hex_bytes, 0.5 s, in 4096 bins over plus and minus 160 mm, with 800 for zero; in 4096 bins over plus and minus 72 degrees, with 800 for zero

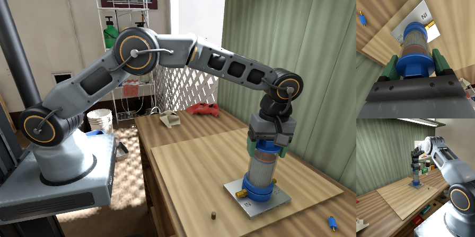R 243 308 433, 0 100 1, -100 0 7, 71. Base. Camera 497, -1 43 90, 100 1 0

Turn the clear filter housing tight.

8007F58087FC808E335A6800800800
